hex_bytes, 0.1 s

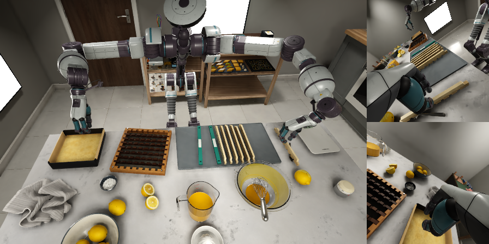R -477 735 719, -1 100 0, -4 0 -100, 15, tips 21 40 153, 30 75 154, 6 76 155. L 575 848 751, -1 100 -3, 99 1 11, 15, tips 21 -40 153, 30 -76 155, 6 -76 154. Base. Camera 913, 0 70 72, 100 0 0

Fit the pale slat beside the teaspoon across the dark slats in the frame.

800800800800800800E0D800800800800800800800800800800800800800800800E08800800800800800800800800800800800800
